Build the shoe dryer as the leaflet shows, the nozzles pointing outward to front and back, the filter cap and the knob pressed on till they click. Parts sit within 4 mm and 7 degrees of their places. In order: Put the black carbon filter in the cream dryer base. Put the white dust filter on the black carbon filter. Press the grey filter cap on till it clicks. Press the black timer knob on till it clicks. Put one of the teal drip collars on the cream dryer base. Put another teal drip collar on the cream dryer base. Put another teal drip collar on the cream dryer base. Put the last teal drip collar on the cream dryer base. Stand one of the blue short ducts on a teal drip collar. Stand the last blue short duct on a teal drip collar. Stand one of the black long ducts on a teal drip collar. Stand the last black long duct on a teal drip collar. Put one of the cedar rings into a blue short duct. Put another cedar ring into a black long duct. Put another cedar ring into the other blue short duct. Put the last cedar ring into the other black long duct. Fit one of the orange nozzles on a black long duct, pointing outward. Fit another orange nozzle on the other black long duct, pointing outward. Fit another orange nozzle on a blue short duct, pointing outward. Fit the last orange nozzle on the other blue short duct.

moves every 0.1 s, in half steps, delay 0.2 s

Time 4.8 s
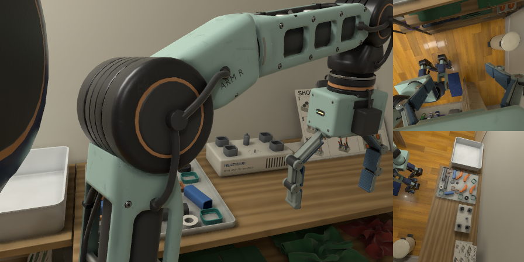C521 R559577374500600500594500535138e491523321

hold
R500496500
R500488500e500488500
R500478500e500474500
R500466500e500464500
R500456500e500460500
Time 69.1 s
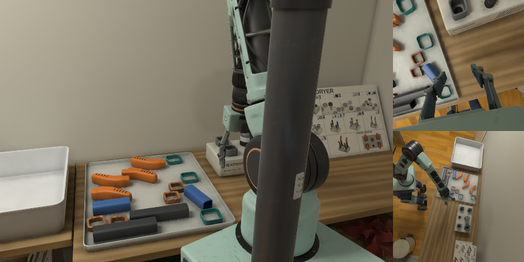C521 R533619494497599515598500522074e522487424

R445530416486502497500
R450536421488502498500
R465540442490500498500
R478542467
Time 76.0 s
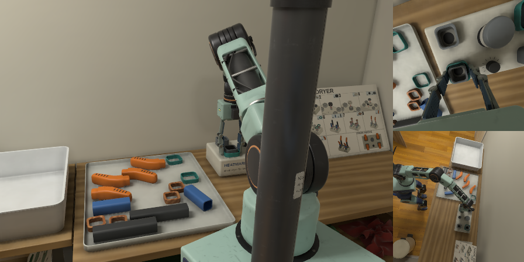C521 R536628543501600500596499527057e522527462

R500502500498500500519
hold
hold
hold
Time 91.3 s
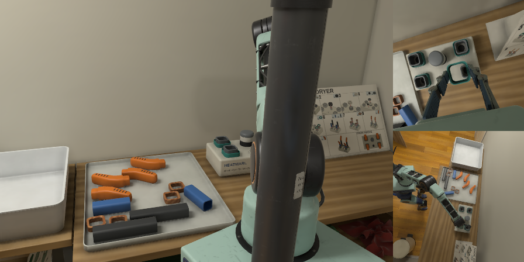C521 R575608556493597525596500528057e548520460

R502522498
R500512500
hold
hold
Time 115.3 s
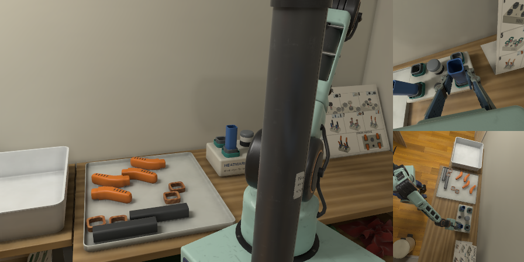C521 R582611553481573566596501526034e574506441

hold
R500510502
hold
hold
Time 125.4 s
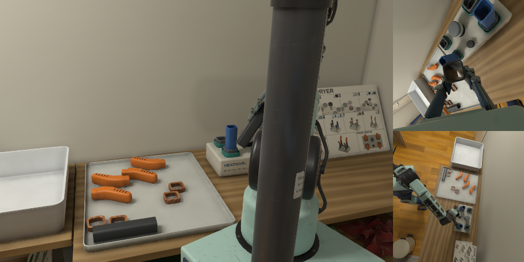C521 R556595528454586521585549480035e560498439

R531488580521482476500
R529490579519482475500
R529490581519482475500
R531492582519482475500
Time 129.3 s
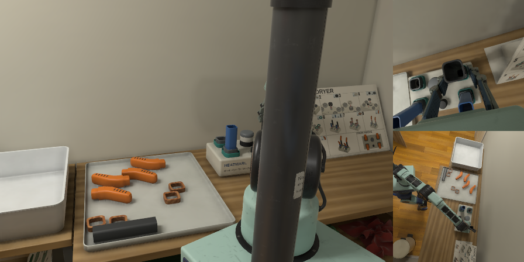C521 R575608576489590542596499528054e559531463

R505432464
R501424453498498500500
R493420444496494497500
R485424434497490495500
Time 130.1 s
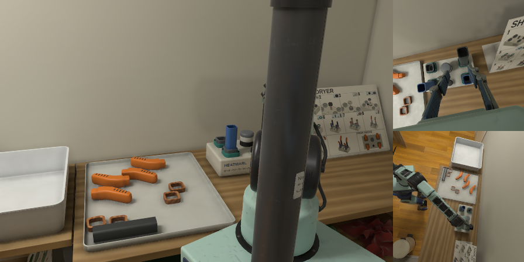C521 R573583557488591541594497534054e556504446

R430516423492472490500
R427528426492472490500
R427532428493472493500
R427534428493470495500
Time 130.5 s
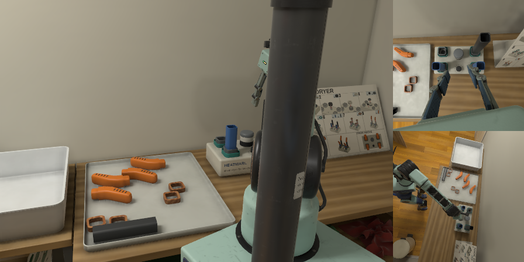C521 R560581540487593535585493551054e550491433

R429534429493470495500
R427534428493472493489
R426532430493472493500
R427534428493470495500
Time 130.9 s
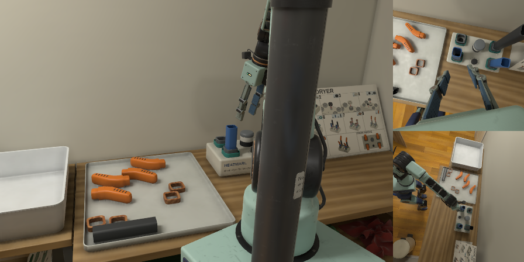C521 R544588524485595528572491569054e546486425

R429534429495472497500
R429532429495472497500
R427532428495470497500
R428534431495472497500
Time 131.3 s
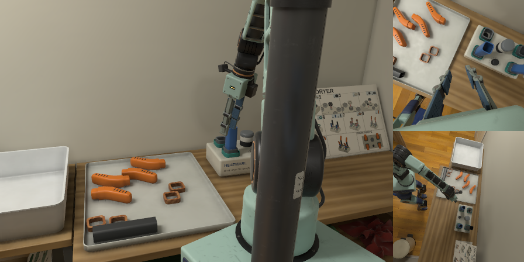C521 R528595509485596521555490583043e541482419

R428534431495472497500
R426532430495470497500
R429532429494470499500
R429532429494472499500
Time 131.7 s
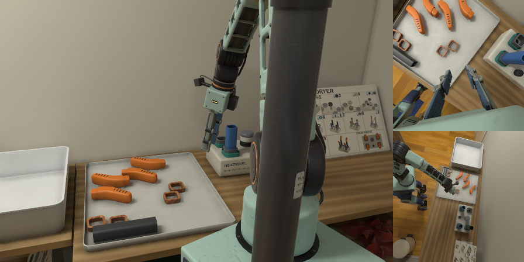C521 R512603494483598515535492593043e538481415

R429532429496472499500
R427534428496470501500
R429534429494470501500
R428534431496472501500
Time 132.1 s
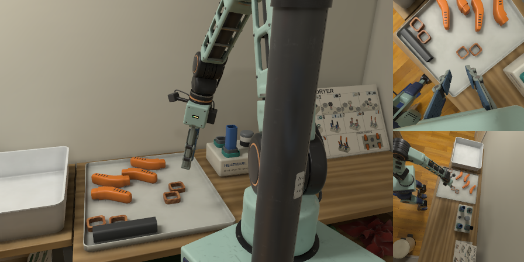C521 R496610478483598508514495599043e534481415

R429536429496472501500
R428536431495472503500
R432542433495472503500
R440546441497476504500
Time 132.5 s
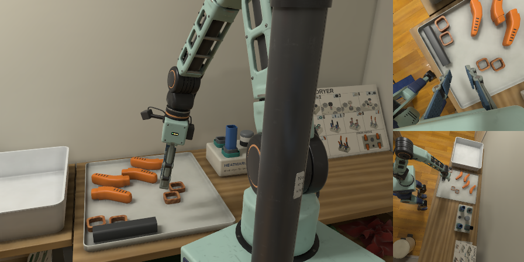C521 R480618463482598500492498600043e528482417

R456548457498482502500
R473546474498490502500
R488538489500496502500
R498524498
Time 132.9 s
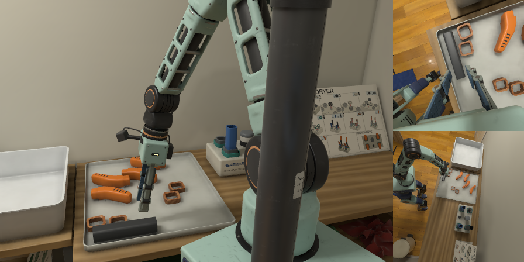C521 R467627450481598495474500597043e521487424

R500512500
hold
hold
hold
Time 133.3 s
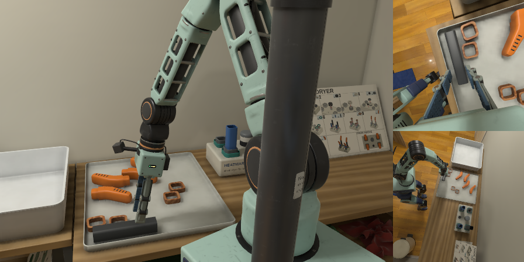C521 R465633449480598494473500596043e518490428

hold
R502518502
R501534504502500500500
R502542502
R502540500
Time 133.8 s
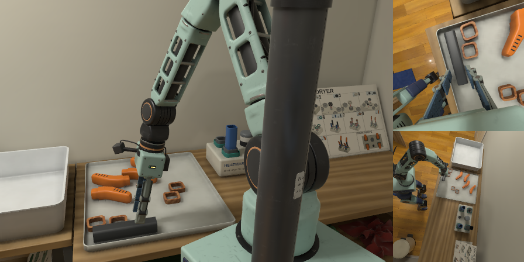C521 R465634449480598494473500596043e517491429

R500534500
R500524502
R500512500
hold
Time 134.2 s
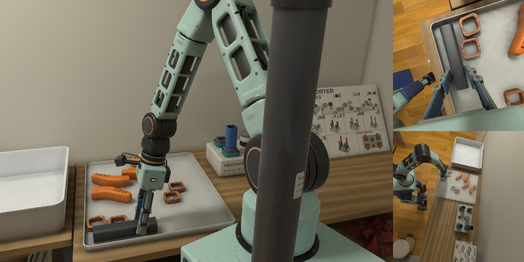C521 R466644450480598495472500596043e514496435

hold
R500500500500500500460
R500500500500500500460
R500500500500500500460
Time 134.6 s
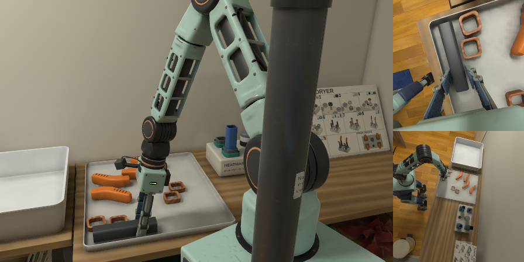C521 R466645450480598495472499596043e513497436

R500500500500500500464
hold
hold
hold
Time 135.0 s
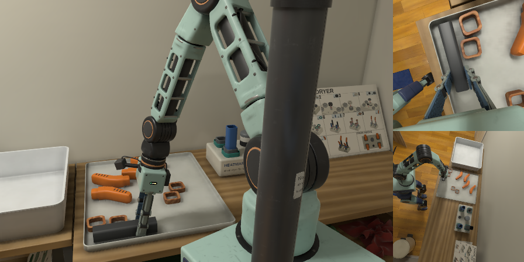C521 R466645450480598495472499596035e513497436

hold
R504478503500504500500
R507458505500508500500
R514450511502518500500
R523452519502528500500
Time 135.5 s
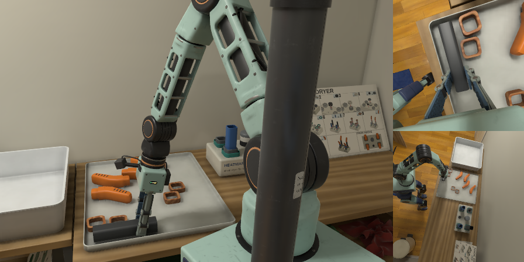C521 R466643450480598495474500596035e514496434

R528456522502534502500
R528460524502536502500
R528466524502536502500
R528468524502536502500
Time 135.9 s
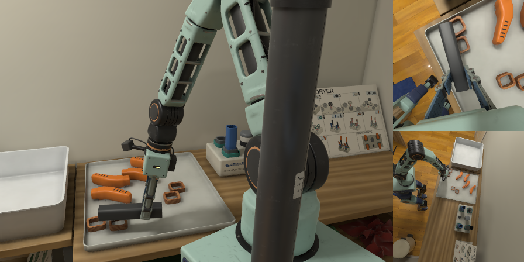C521 R470633453479598501492498600035e520488426

R530468524501536504500
R528470524503536505500
R528472524503534507500
R528472524501534506500
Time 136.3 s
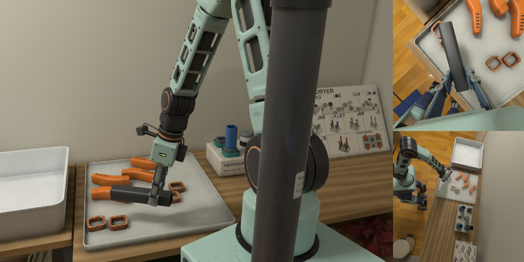C521 R476625459477597508520497598035e524483418

R530472524501536506500
R528472524501536506500
R528472524502534509500
R528474524502534509500
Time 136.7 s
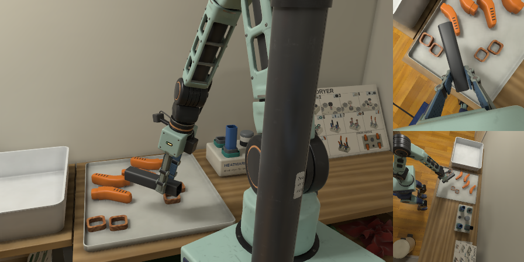C521 R483619464476596516546497589035e528480412

R530474524500536510500
R528474524500534510500
R528474524500534510500
R528474524502534511500
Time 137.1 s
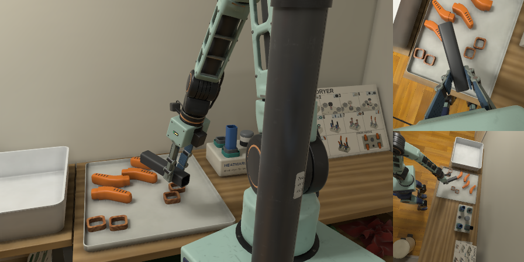C521 R489613469474594523568500573035e532478406

R528474524502534513500
R528474524501534515500
R526474525501534515500
R526476525499532514500
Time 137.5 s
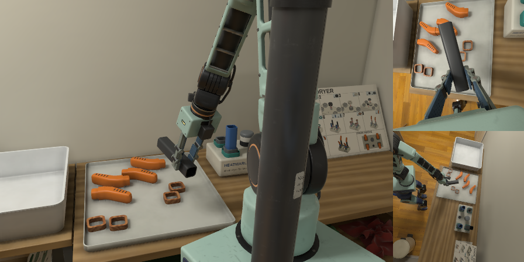C521 R495608474473591531584507553035e535476400

R526476525499532514500
R525476527501534515500
R523476527501532516500
R523476527501532516500
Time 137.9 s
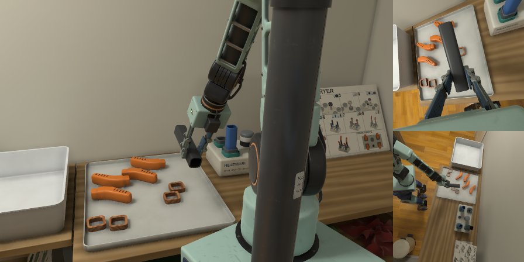C521 R501602480472588538594517531035e537475396

R523476527501532516500
R521478527500532518500
R519478528500530518500
R521478529500530518500
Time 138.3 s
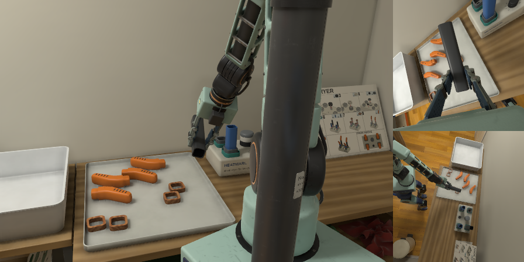C521 R506597485472585545596528507035e538475394

R519478528500530520500
R518478530500530520500
R518480530500530520500
R518480530500530522500
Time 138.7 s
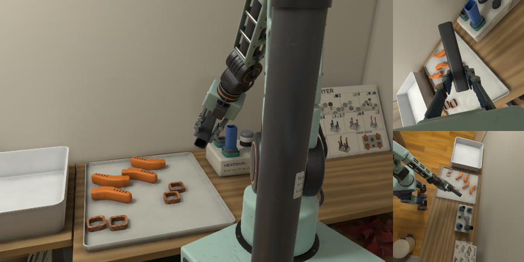C521 R511593491471580552589542485035e538475393

R517480530500530522500
R516480532500528522500
R516480532502528523500
R516480532501528525500
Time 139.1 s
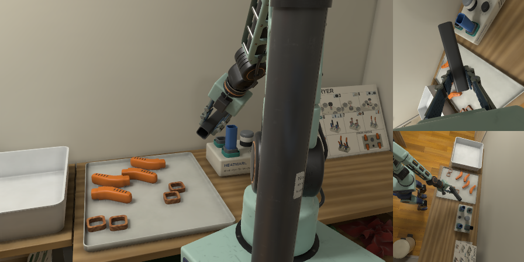C521 R515588498470576558576556466035e539475394

R514482531499526524500
R514482533499526524500
R514482533499526524500
R512482531501526527500
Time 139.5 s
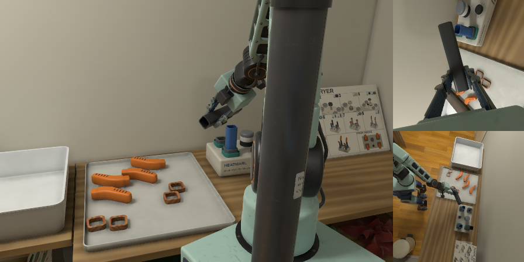C521 R518585505470571564556568452035e540475396

R512484533501526527500
R511484535501524527500
R509484535499524526500
R509484535498524528500
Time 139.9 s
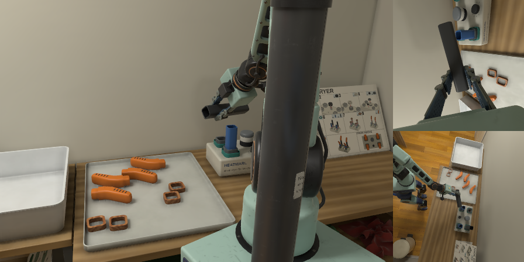C521 R520582511470566569534575444035e541476399

R509486535500524529500
R509486535500522529500
R508486534500522529500
R508486534500522529500
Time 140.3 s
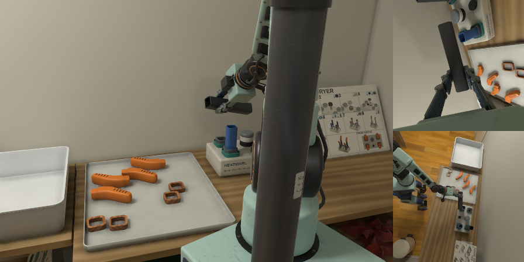C521 R523578520470559575503579439035e541477403

R507488536500520529500
R507488536500520529500
R507488536500520531500
R505488536500520531500
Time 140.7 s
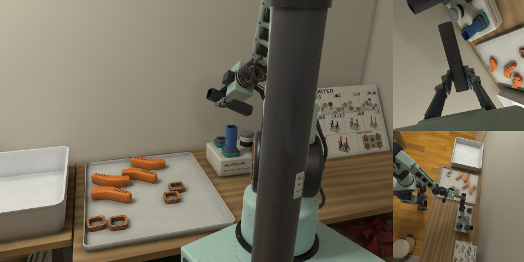C521 R524575528470552580476577441035e542478408

R505490536500518531500
R505490538500518533500
R507492536500518533500
R505492536500516531500
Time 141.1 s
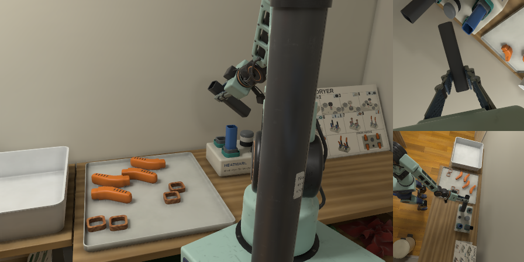C521 R526573535471546584454570445035e543480414

R505494536500516533500
R505496536500516533500
R507498536500516533500
R507502536502514533500
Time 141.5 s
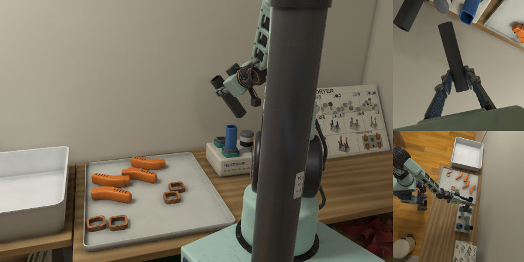C521 R527572544471539588429553453035e545483420

R507506536502514533500
R505512536501512535500
R503516535501512535500
R507528536499512535500
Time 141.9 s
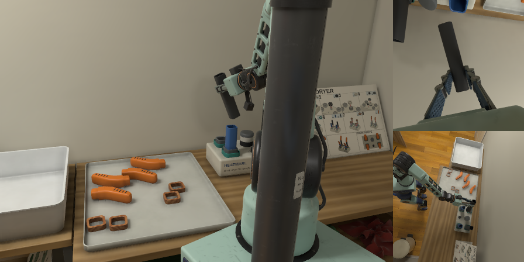C521 R529572552472531591413533462035e547487427

R506548534500512533500
R506566530500510529500
R504568519500506518500
R502558509500502508500
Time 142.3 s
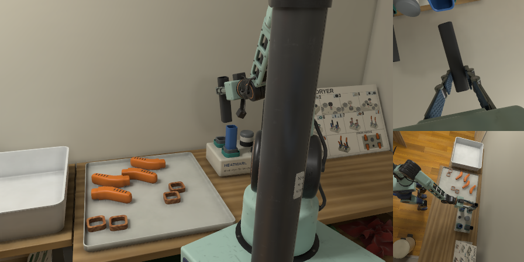C521 R530579560473524593405509470035e550495438

R500534500
hold
hold
hold
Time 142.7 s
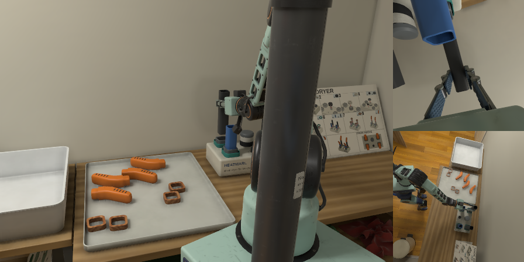C521 R530591562474521594404501473035e552504447

R500510500
R500518500
R500514500
R500504500
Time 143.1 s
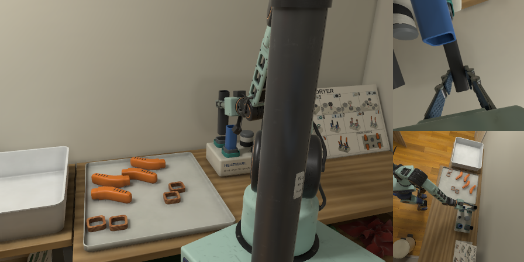C521 R530592562474522594404501473035e552504447

hold
hold
hold
R500504500
R500510498
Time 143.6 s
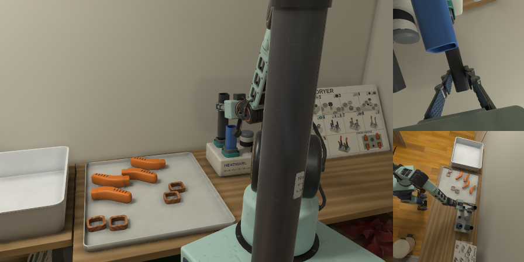C521 R530594562474522594404501473035e552505448

R500514498502500502500
R500514498
R500514500500500500500
R500514500
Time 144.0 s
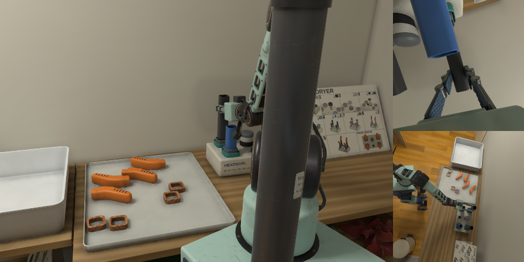C521 R530596562474521594404500473035e552506449

R500520500
R500526500
R500526500
R500520500
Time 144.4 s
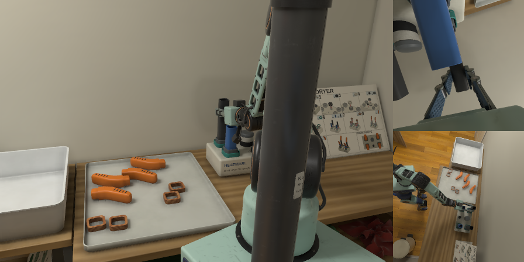C521 R530600562474521594404500473035e552509451

R500512500
hold
hold
R500504500500500500519
hold
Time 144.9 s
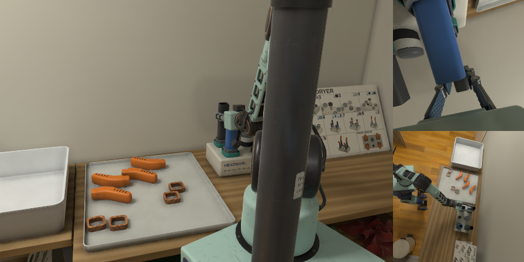C521 R530603562474521594404500473035e552512454

hold
hold
hold
hold
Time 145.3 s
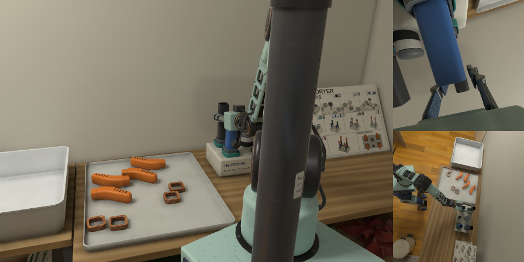C521 R530604562474521594404500473054e552512454

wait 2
R505494476
R508486451500498500500
R498474430498490502500
R479468420495484503500
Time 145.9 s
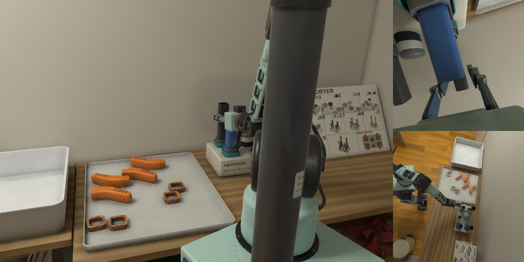C521 R531603559473521594404500473054e553511453

R452464421495476505500e514452452
R429462427491468504500
R417468437487464502500
R416476442486464499500
